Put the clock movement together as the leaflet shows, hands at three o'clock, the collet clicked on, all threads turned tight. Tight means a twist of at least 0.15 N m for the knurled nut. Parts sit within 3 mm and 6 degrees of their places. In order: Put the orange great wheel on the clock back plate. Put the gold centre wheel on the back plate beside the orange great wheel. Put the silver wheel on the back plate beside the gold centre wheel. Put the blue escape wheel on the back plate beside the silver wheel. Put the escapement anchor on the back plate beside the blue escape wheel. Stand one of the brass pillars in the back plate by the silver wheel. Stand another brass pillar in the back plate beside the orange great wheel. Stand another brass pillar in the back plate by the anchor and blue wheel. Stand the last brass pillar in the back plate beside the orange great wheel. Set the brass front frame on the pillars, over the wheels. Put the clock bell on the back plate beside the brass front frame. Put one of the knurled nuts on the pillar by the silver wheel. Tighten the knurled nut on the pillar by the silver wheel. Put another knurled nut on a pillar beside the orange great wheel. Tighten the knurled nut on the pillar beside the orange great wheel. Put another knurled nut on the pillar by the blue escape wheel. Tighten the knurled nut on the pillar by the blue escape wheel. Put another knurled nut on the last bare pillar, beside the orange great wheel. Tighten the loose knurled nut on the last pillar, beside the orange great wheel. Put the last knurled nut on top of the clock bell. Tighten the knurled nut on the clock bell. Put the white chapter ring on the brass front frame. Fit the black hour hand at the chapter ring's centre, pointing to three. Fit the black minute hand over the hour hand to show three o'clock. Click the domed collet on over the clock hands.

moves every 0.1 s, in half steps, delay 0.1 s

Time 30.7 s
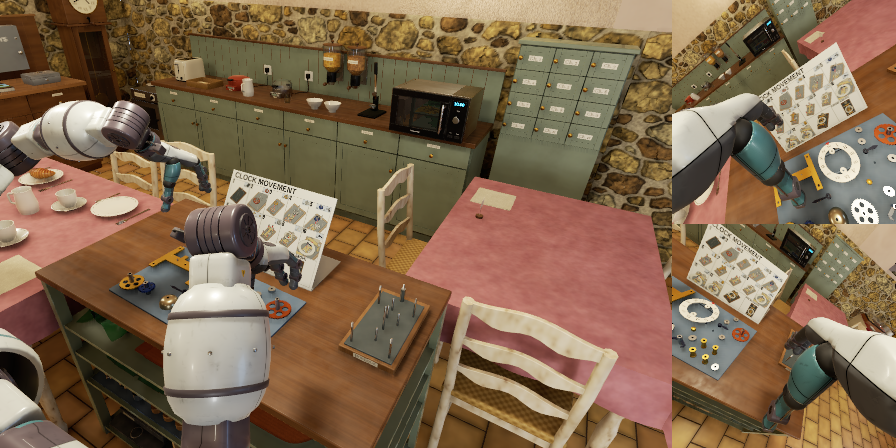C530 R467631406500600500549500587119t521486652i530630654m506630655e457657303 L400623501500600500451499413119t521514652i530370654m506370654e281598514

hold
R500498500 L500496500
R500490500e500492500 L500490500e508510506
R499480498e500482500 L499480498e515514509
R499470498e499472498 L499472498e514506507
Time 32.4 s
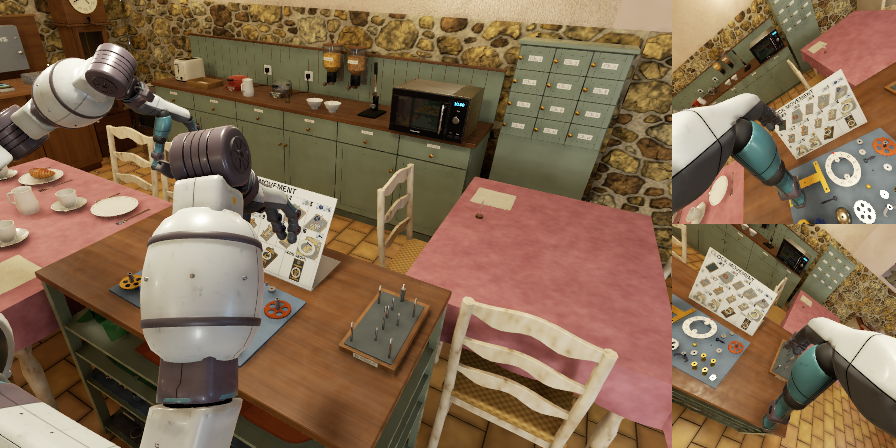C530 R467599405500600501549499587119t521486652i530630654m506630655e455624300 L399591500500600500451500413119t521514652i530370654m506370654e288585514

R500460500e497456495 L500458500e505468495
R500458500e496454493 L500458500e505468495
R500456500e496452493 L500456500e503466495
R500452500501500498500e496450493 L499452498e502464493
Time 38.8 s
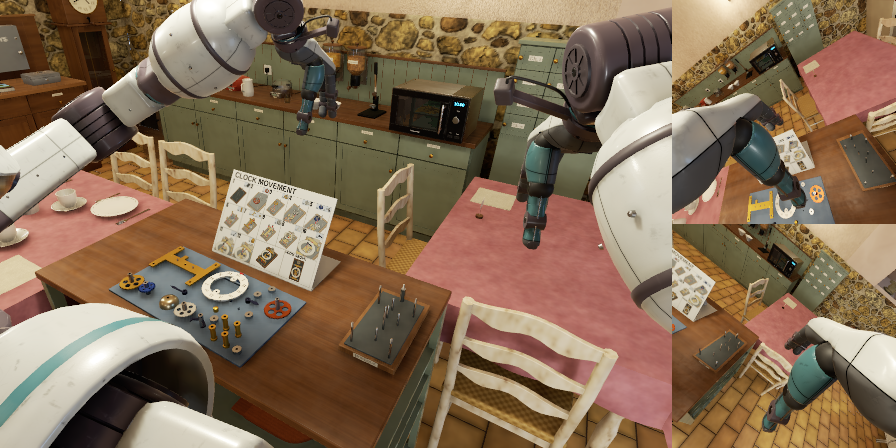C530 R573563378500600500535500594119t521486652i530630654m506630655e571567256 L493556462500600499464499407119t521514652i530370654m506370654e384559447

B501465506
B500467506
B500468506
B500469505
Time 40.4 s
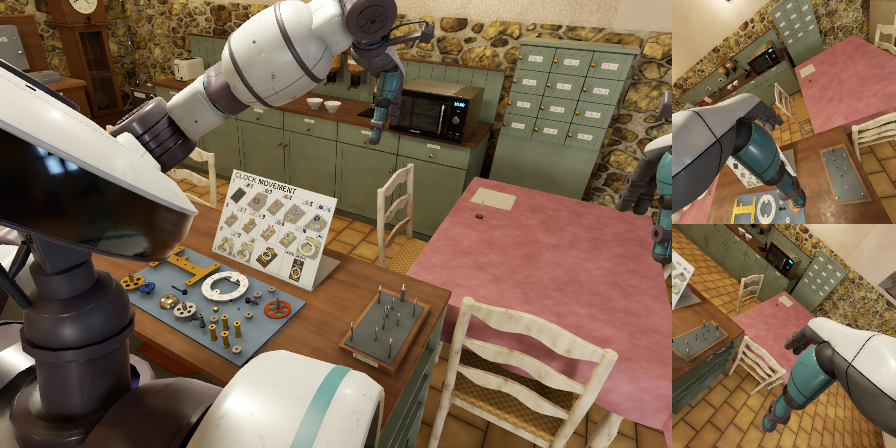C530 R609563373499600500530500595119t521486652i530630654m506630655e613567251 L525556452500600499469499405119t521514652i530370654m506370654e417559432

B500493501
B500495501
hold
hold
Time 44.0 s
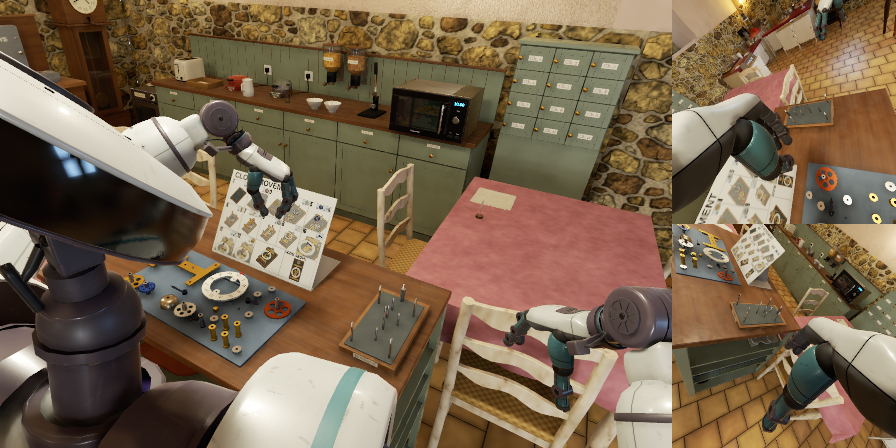C530 R593640376500600500479500598119t521486652i530630654m506630655e596647257 L462622476500600499400500499019t522462653i534424654m509423654e348606421

R500500500 L500570500t499501501i500499501m500500501
L500572500t500499500i500499500m500501500
L500572500t500504502i501496501m500498501
L498570501
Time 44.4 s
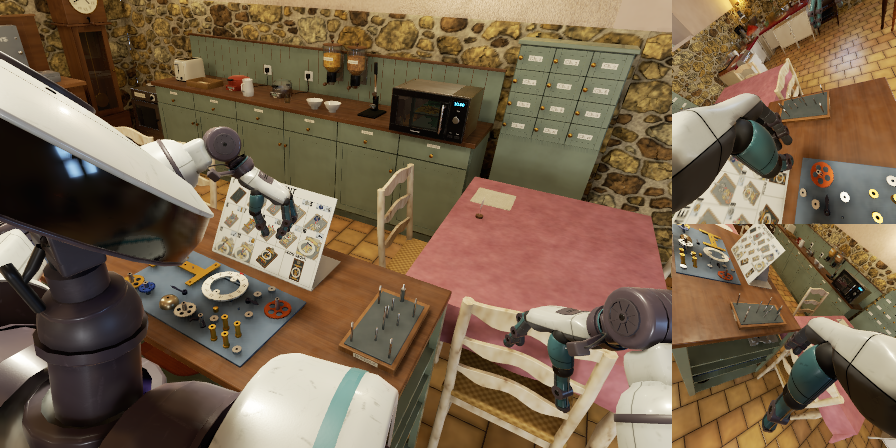C530 R593640376500600500479500598119t521486652i530630654m506630655e596647257 L462638476499600499400499499016t522460653i533424654m509424654e347612418

L500570500e493524487
L500570500t500501500e493522487
L500570500
L499574498
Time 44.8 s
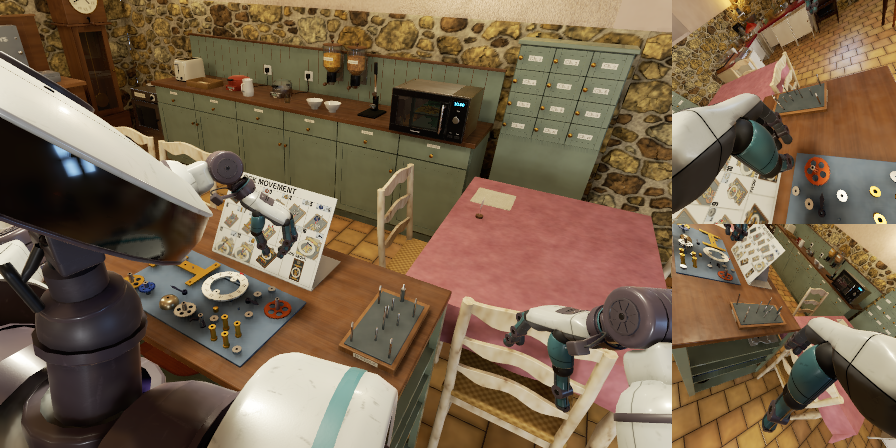C530 R593640376500600500479500598119t521486652i530630654m506630655e596647257 L461653476499600499400499499019t522462653i534423654m509423654e346618416

L499570498
L500568500
L500570500
L500570500
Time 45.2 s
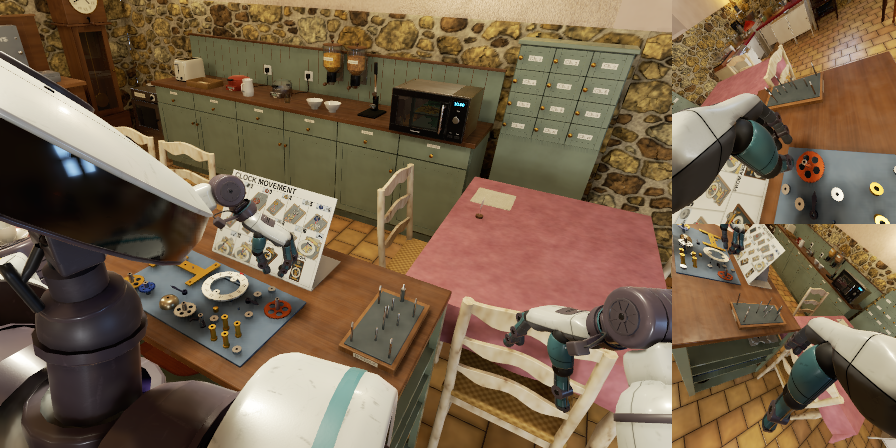C530 R593640376500600500479500598119t521486652i530630654m506630655e596647257 L461668476499600499400499499019t522462653i534423654m509423654e346624413

L500568500e500522492
L500564500e502518491
L499554498e502518491
L500538500
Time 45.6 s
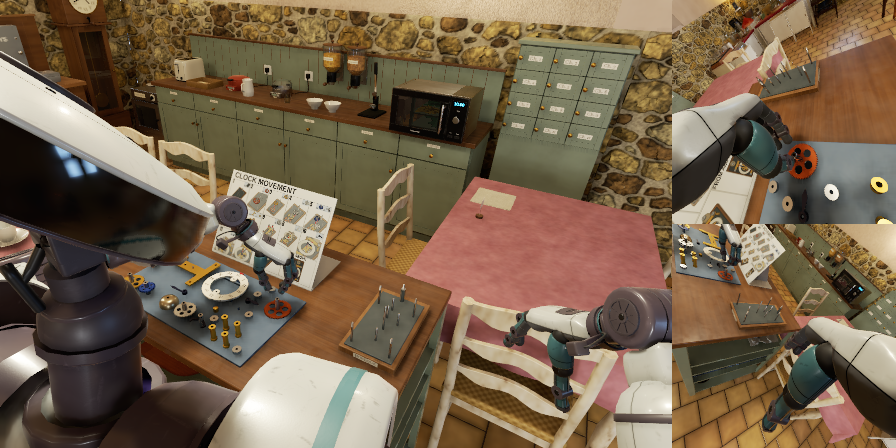C530 R593640376500600500479500598119t521486652i530630654m506630655e596647257 L461680475499600499400499499019t522462653i534423654m509423654e347628412

L499526498
L500512500
hold
hold
hold
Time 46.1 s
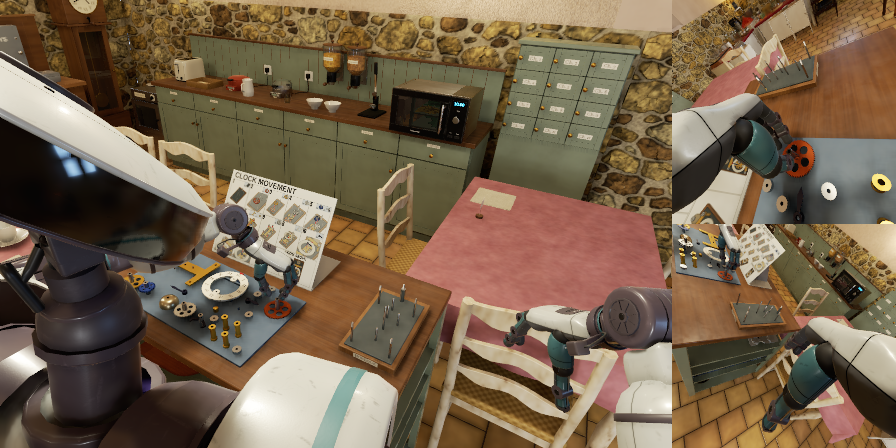C530 R593640376500600500479500598119t521486652i530630654m506630655e596647257 L461685475499600500400499499019t522462653i534423654m509423654e347630411

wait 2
L502504499
L504512499
L504522499
L500526500
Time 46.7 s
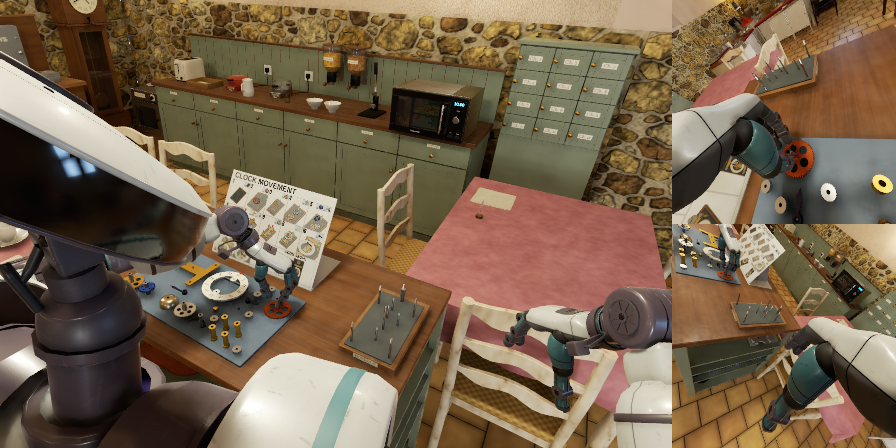C530 R593640376500600500479500598119t521486652i530630654m506630655e596647257 L462687475499600500400499499019t522462653i534423654m509423654e348631411

L498522501
L500516500
hold
hold
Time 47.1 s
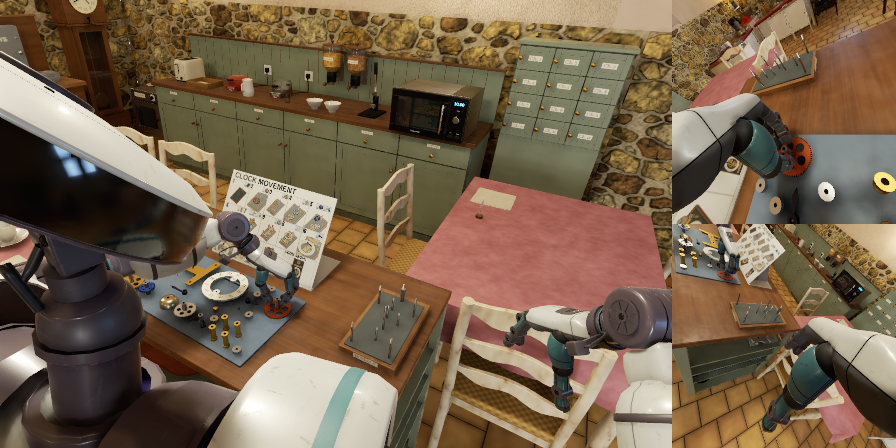C530 R593640376500600500479500598119t521486652i530630654m506630655e596647257 L462691475499600499400499499019t522462653i534423654m509423654e348633410

Lt500498500i500501500m500502500
Lt500495500i500504500m500505500
Lt500495500
Lt500495500i500505500m500505500
Lt500495500i500505500m500505500
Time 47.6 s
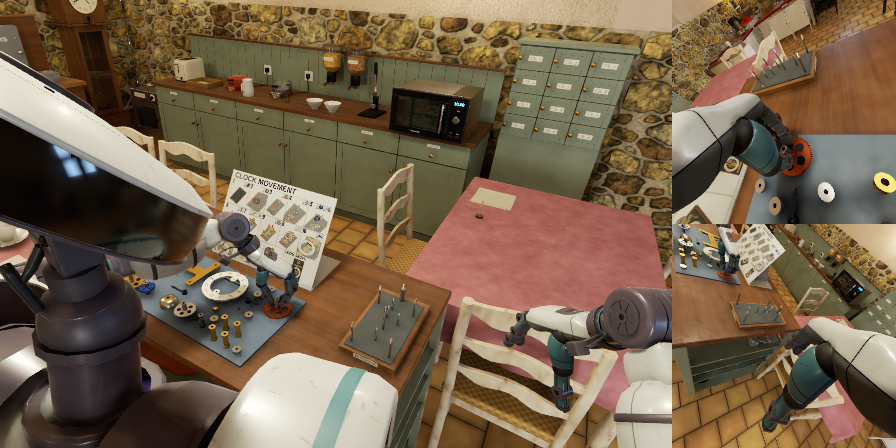C530 R593640376500600500479500598119t521486652i530630654m506630655e596647257 L462691475499600500400499499011t522458653i534426654m509427654e348633410

Lt500496500i500505500m500505500
Lt500495500i500505500m500505500
Lt500499500i500501500m500502500
Lt500496498i499501499m500501499
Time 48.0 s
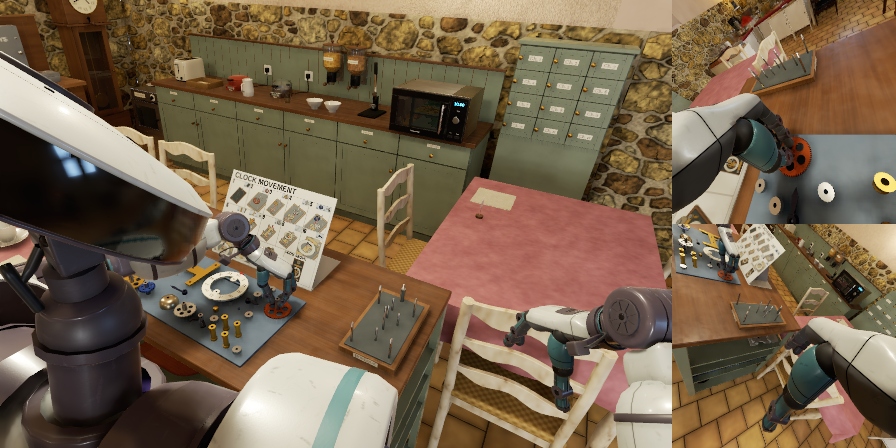C530 R593640376500600500479500598119t521486652i530630654m506630655e596647257 L462690475499600500400499499003t522454654i534431655m509432655e348633410

Lt500493497i499502498m500501498
hold
L500494500i499504499m500502499
L500486500t501495499i499505499m500502500
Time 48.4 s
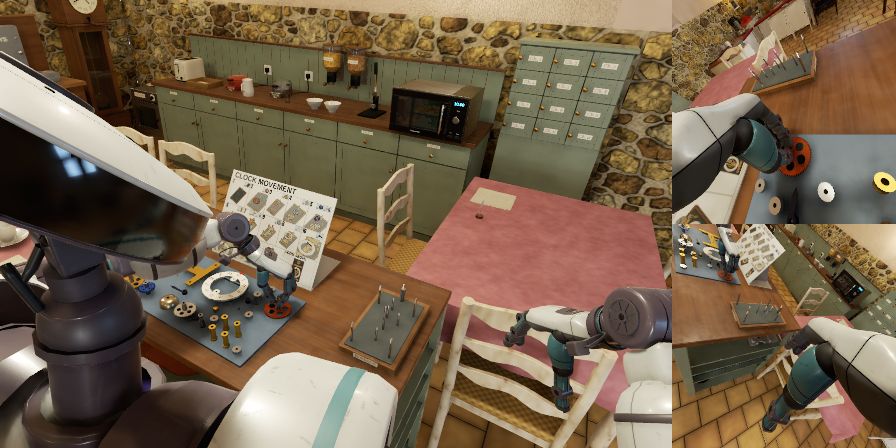C530 R593640376500600500479500598119t521486652i530630654m506630655e596647257 L462691475499600500400499499001t521452653i534430654m509432654e348633410

L500466500
L501448498
L513432495
L530426488e506472517
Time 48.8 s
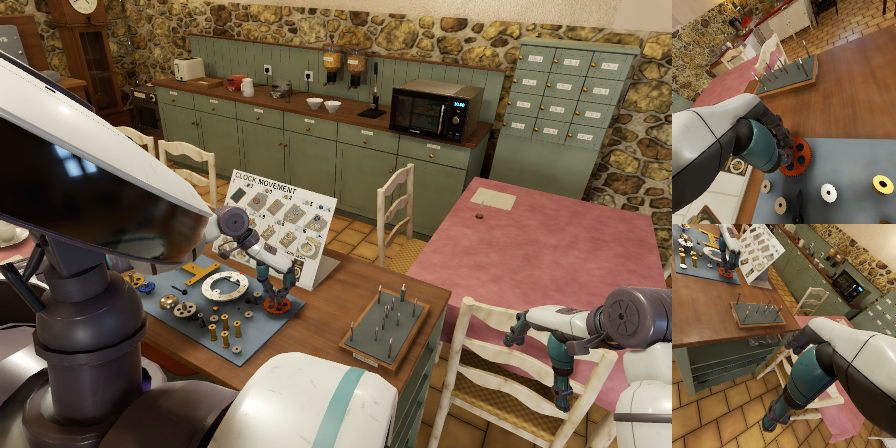C530 R593640376500600500479500598119t521486652i530630654m506630655e597647257 L462684475499600500400499499001t521453653i534430655m509433654e347631411

L554426476499500498500e521476524
L570434467e533484524
L583448462e546492525
L589458460499502498500e554496525
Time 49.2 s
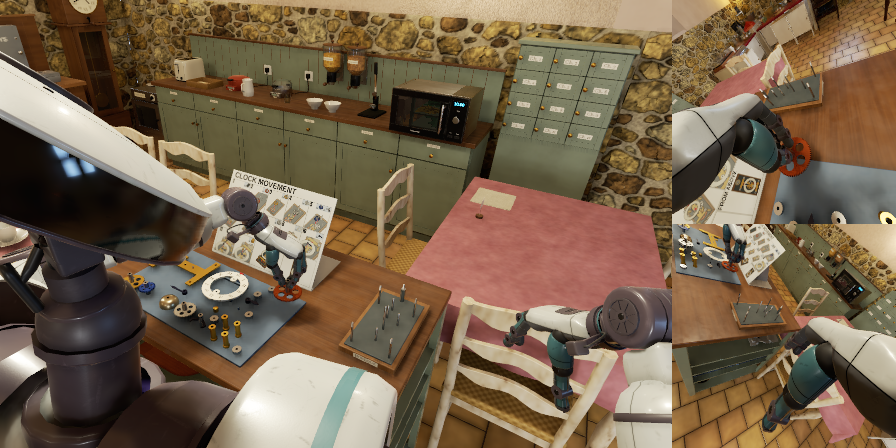C530 R593640376500600500479500598119t521486652i530630654m506630655e597647257 L474668470500600500400500498001t521453653i534430655m509433654e354626417

L592480457e557506522
L594494457499500498500e561512519
L596498456499500496500e564514516
L596496456e566510514
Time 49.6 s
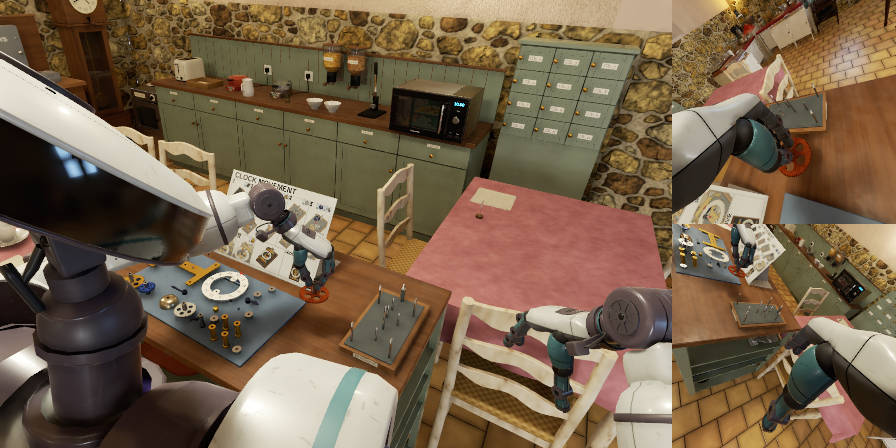C530 R593641376500600500479500598119t521486652i530630654m506630655e597647257 L491664462501600499400501499001t521453653i534430655m509433654e364627420

L594498457
L594500457499500498500
L594506455499500496500
L592514456
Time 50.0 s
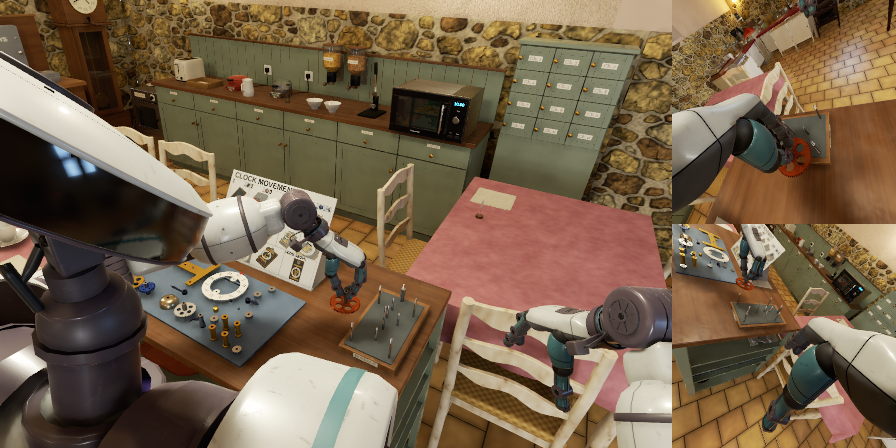C530 R593640376500600500479500598119t521486652i530630654m506630655e597647257 L515664451502600498400502499001t521453653i534430655m509433654e383630423

L579532463
L561544472
L533540483e523516494
L511522495
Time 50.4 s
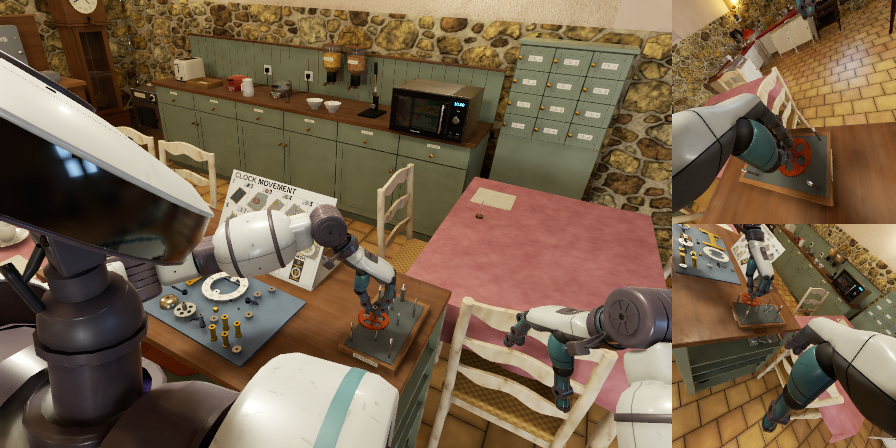C530 R593641376500600500479500598119t521486652i530630654m506630655e597647257 L530671444503600498400503499001t522453653i534430655m509433654e394634422

L500508500
L498504499499500498500
hold
hold
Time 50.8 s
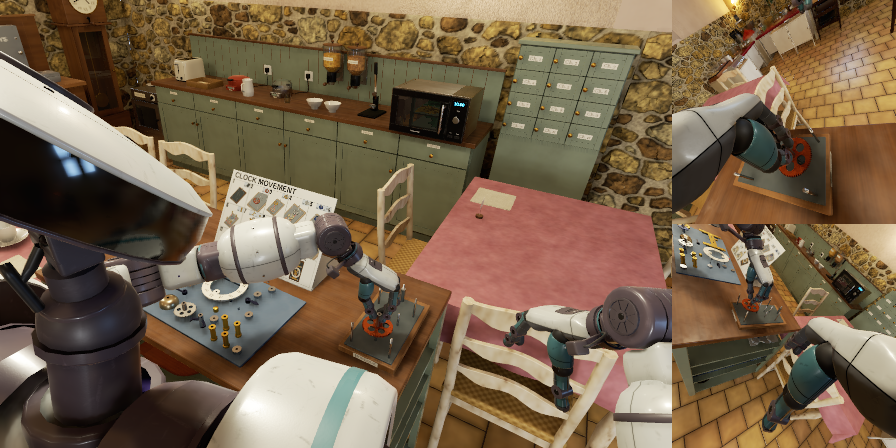C530 R593640376500600500479500598119t521486652i530630654m506630655e596647257 L530673444504600498400504499001t521453653i534430655m509433654e394635422

hold
L498502501501500498500
L496504499503500497500
L498508499
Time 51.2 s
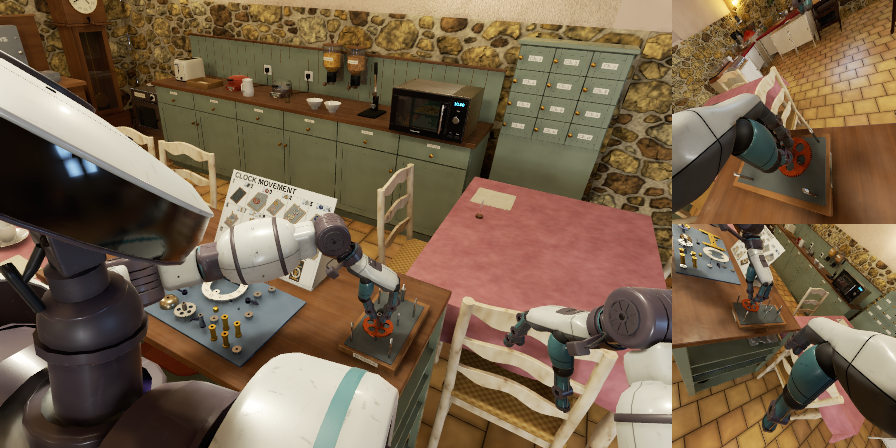C530 R593640376500600500479500598119t521486652i530630654m506630655e596647257 L530674444505600499400505499001t521453653i534430655m509433654e393636421

L500508500
L500510500
L500510500
hold
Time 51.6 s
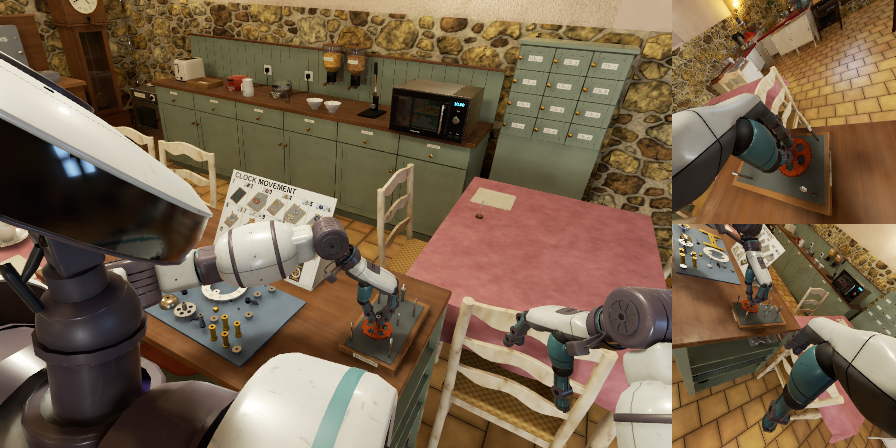C530 R593640376500600500479500598119t521486652i530630654m506630655e596647257 L530676443505600499400505499001t521453653i534430655m509433654e392637421

hold
hold
hold
L500500500
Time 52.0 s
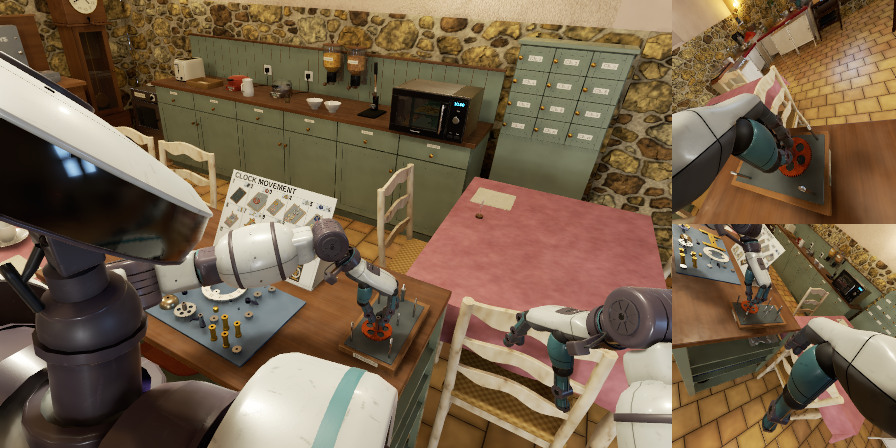C530 R593640376500600500479500598119t521486652i530630654m506630655e596647257 L530676444505600499400505499001t521453653i534430655m509433654e392637421

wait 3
L500500500501500498500
L500504500
L498512501
L498518501
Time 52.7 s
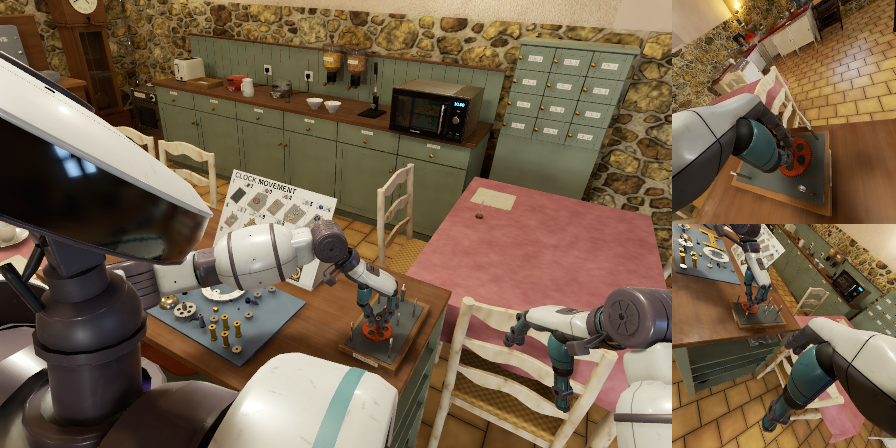C530 R593640376500600500479500598119t521486652i530630654m506630655e596647257 L530678444506600500400506499001t521453653i534430655m509433654e392638420

L500524500
L500526500
L500526500
L500522500
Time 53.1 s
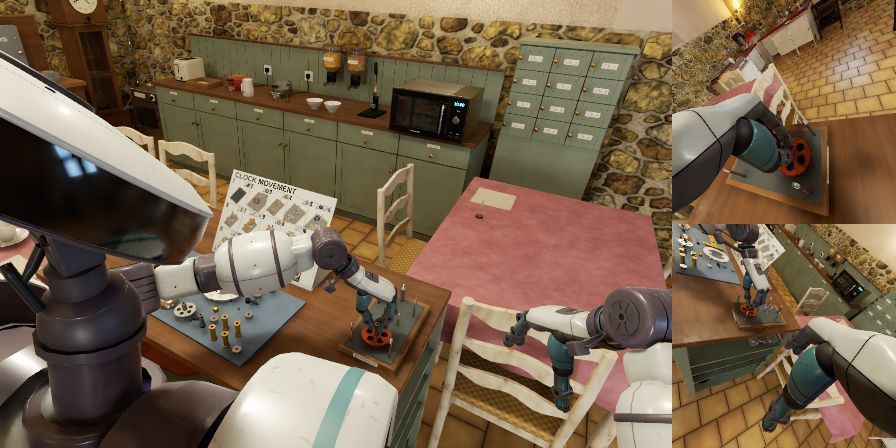C530 R593640376500600500479500598119t521486652i530630654m506630655e596647257 L530683444506600500400506499001t522453653i534430655m509433654e392640419

L500516500
L500510500
hold
hold
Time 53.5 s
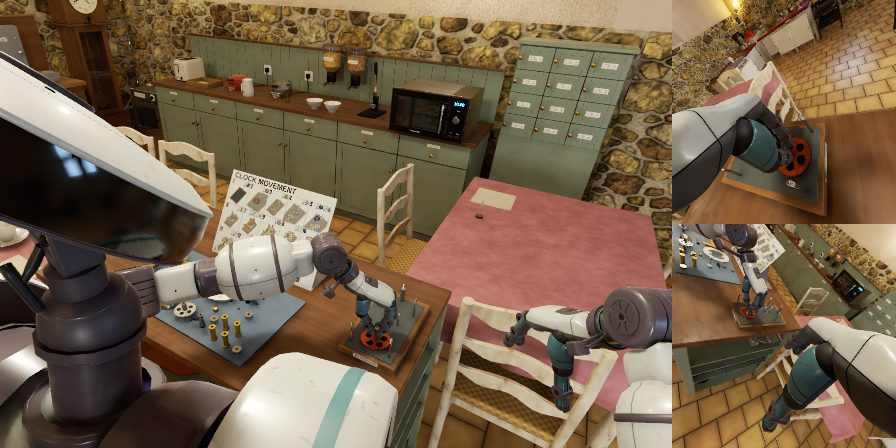C530 R593640376500600500479500598119t521486652i530630654m506630655e596647257 L530686444506600500400506499001t521453653i534430655m509433654e392641418

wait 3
L500502500t501497499i499502499
Lt499500500i500501500m500501500
Lt500501500i500499500m500499500
Lt500501500i500499500
Lt500501500i500499500m500498500
Lt500501500i500498500m500498500
Lt500505500i500495500m500493500
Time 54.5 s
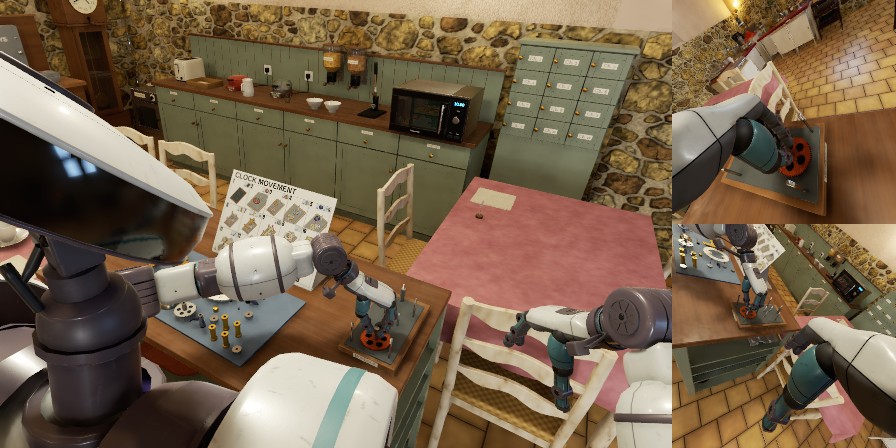C530 R593641376500600500479500598119t521486652i530630654m506630655e596647257 L530686444506600500400506499004t521455653i534428655m509432654e392641418

Li500494499m500491500
Li500496500m500492500
Li500499500m500497500
L500492500
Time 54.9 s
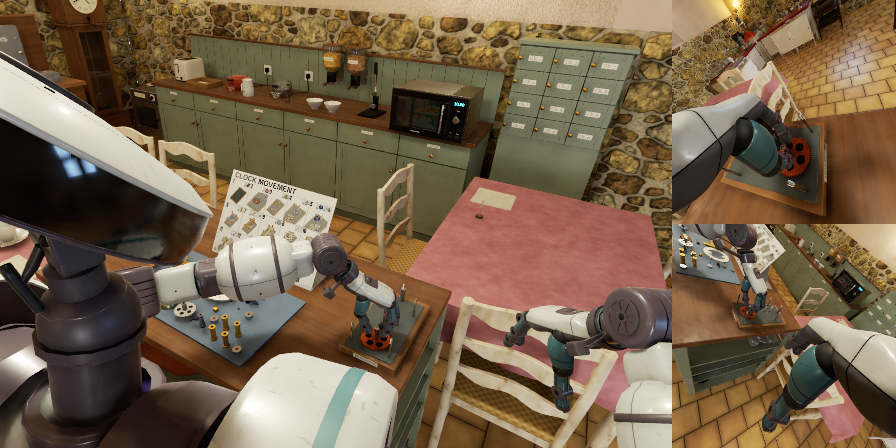C530 R593640376500600500479500598119t521486652i530630654m506630655e596647257 L530686444506600500400506499016t521459653i534423654m509423654e392641418

L500480500m500501500
L496462501
L490442503
L471438509e475468515
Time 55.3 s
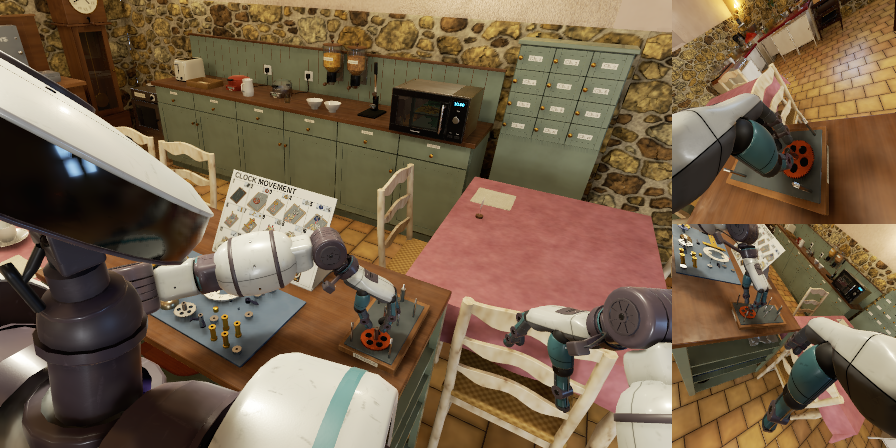C530 R593640376500600500479500598119t521486652i530630654m506630655e596647257 L529678444506600500400506499015t521459653i534424654m509424654e391638420

L442454517500498500500e449470509
L415478524
L402492529499498502500
L397498533499496502500
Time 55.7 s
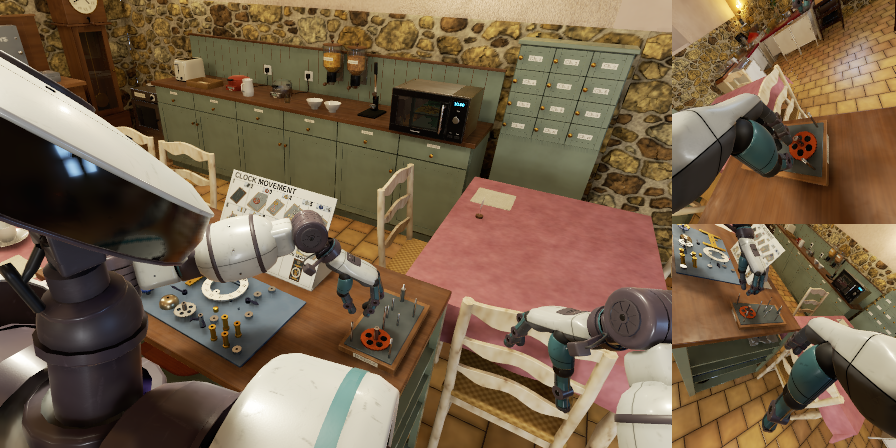C530 R593640376500600500479500598119t521486652i530630654m506630655e596647257 L513672449506600501400506498015t521459653i534424654m509424654e377634420

L396502531
L396502531499498502500
L398500530499498502500e418480480
L397500533499496502500e420478477
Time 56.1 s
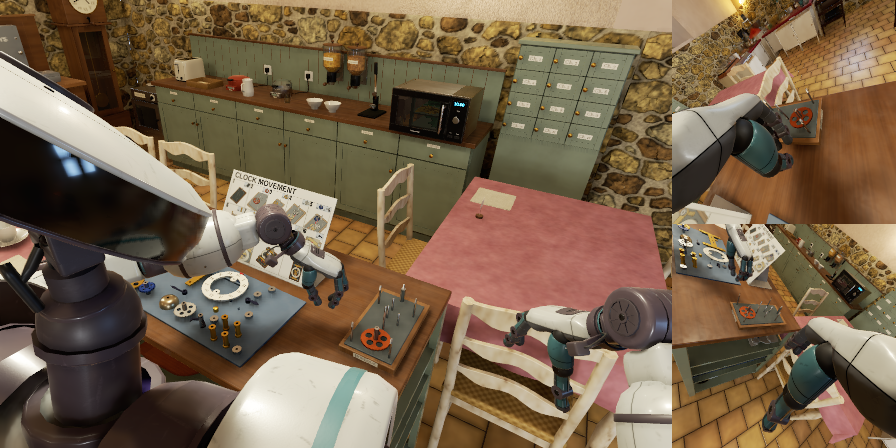C530 R593640376500600500479500598119t521486652i530630654m506630655e596647257 L491672455505600501400505495015t521459653i534424654m509424654e359631416

L395500533e421480475
L396500531499498502500e427482472
L396500531501496502500e430480471
L396498531e432476470
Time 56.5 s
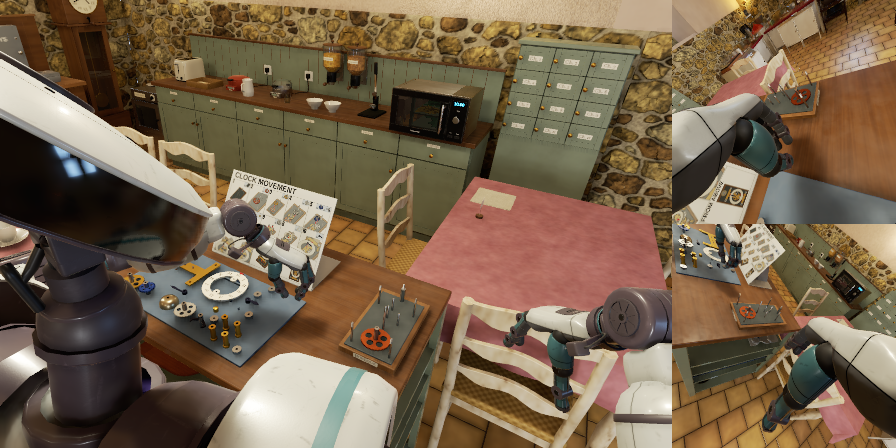C530 R593640376500600500479500598119t521486652i530630654m506630655e596647257 L469671462504600501400504493015t521459653i534424654m509424654e342627410

L396504531499498502500
L397500533499498502500
L397500533499496502500
L396502531
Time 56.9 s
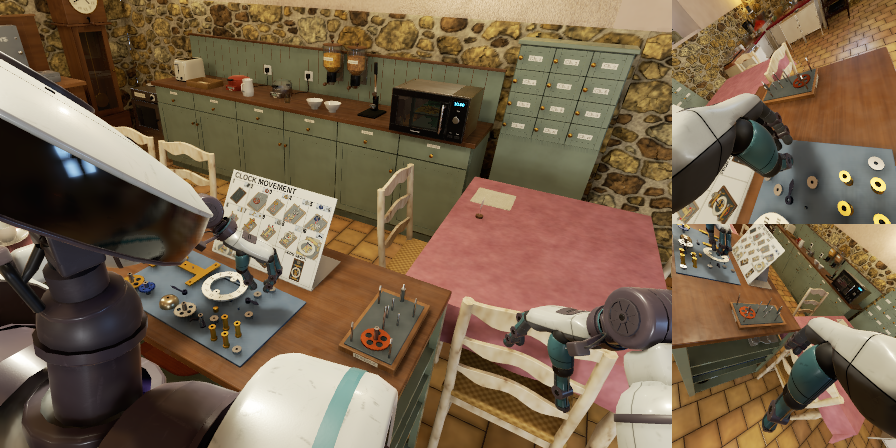C530 R593640376500600500479500598119t521486652i530630654m506630655e596647257 L447672469503600501400503491015t521459653i534424654m509424654e329623403

L396502531
L396498531501496502500e453472471
L396500531e456470472
L396500531e462474473
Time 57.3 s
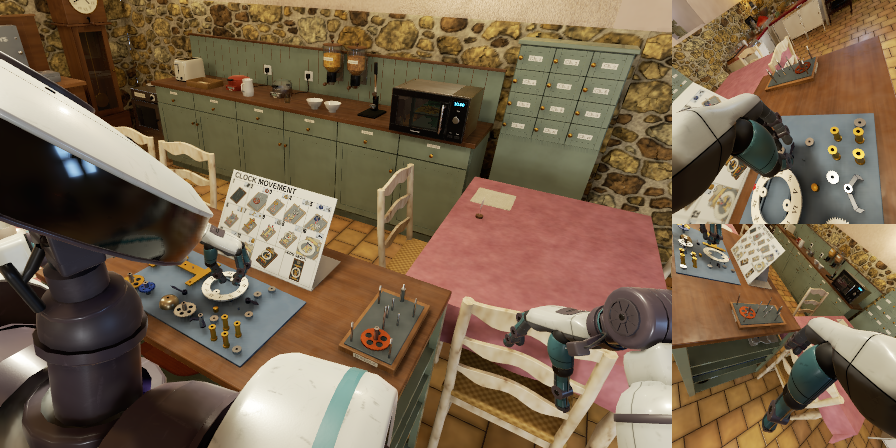C530 R593640376500600500479500598119t521486652i530630654m506630655e596647257 L424672476503600501401503489015t521459653i534424654m509424654e319617396

L396502531499498502500e466480474
L395500533499496502500e471480476
L396502531499496502500e474482478
L396498531e476480479
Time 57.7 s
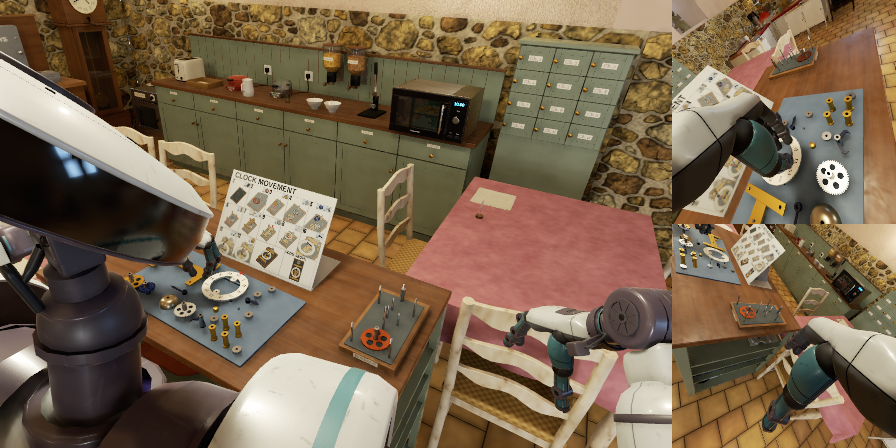C530 R593640376500600500479500598119t521486652i530630654m506630655e596647257 L402672483502600500401502487015t521459653i534424654m509424654e312613391

L396502529501496502500
L396500531
L396500531499498502500
L396500531499498502500
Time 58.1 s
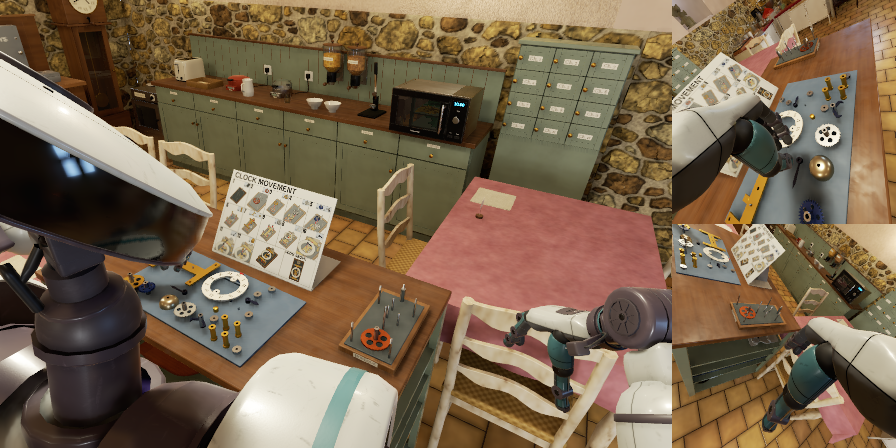C530 R593640376500600500479500598119t521486652i530630654m506630655e596647257 L380672489501600500401502485015t521459653i534424654m509424654e308610387

L396502531501496502500
L398512530501496502500e498492501
L400522530e504498507
L408538528499498504500e511508512
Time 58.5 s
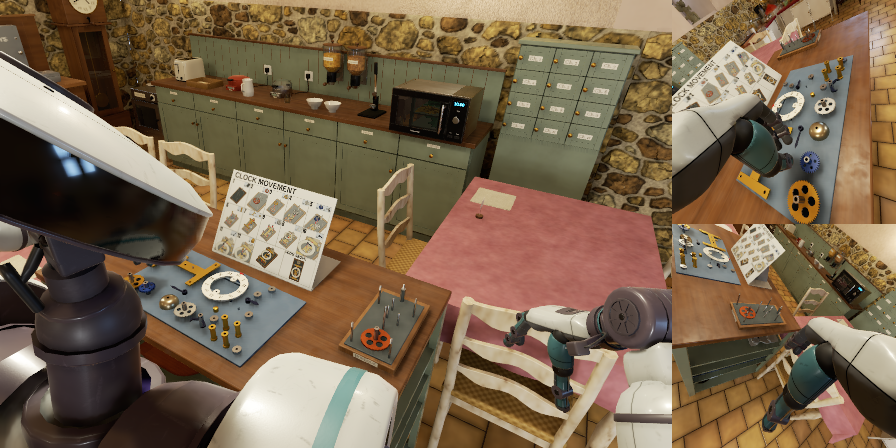C530 R593640376500600500479500598119t521486652i530630654m506630655e596647257 L358674496501600500402502483015t521459653i534424654m509424654e308609387

L424556524499498504500e518518514
L449550517501498502500
L475536508
L494520502
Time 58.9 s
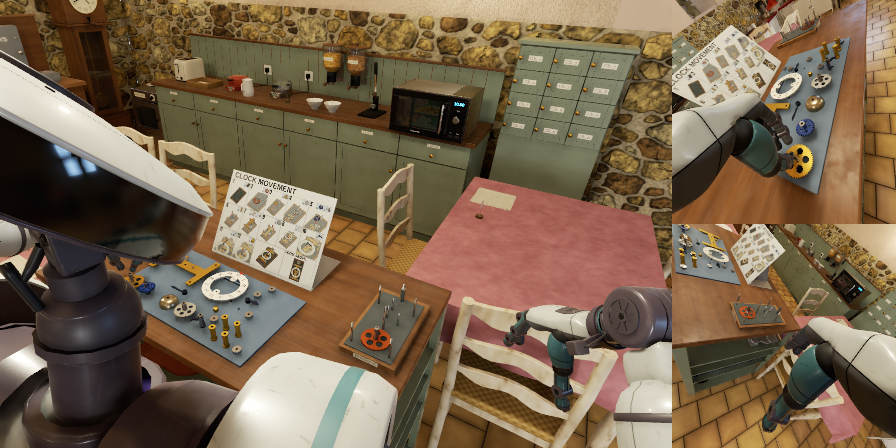C530 R593640376500600500479500598119t521486652i530630654m506630655e596647257 L346684500501600500402501481015t521459653i534424654m509424654e311613390

L500506500
hold
hold
hold
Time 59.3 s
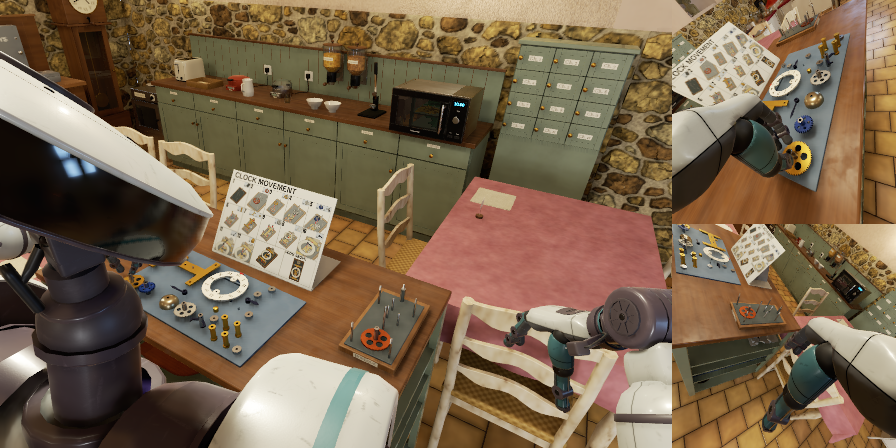C530 R593640376500600500479500598119t521486652i530630654m506630655e596647257 L346685500500600500402500481015t521459653i534424654m509424654e312614390

hold
L500506500501500502500
L502512501
L502520501
L502524499
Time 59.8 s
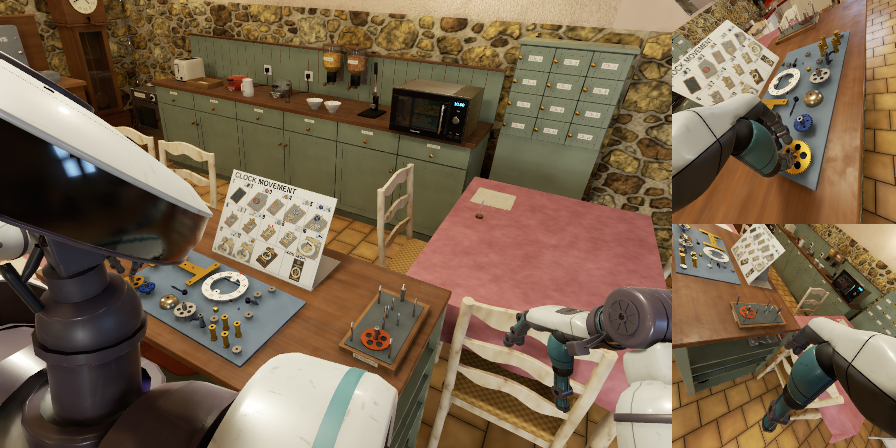C530 R593640376500600500479500598119t521486652i530630654m506630655e596647257 L346686500499600500402499481015t521459653i534424654m509424654e312614390

L500522500
L500516500
hold
hold
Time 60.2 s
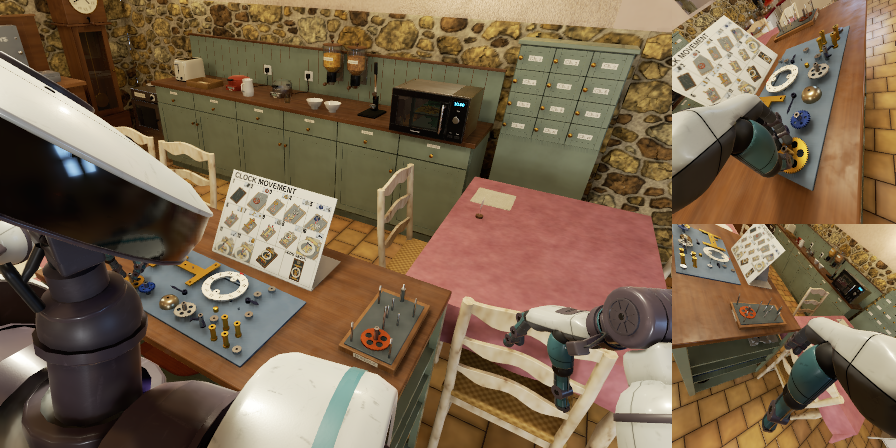C530 R593640376500600500479500598119t521486652i530630654m506630655e596647257 L346691500499600500402499481015t521459653i534424654m509424654e313616390

Lt500499500i500501500
Lt500495500i500505500m500504500
hold
Lt500496500i500505500m500504500
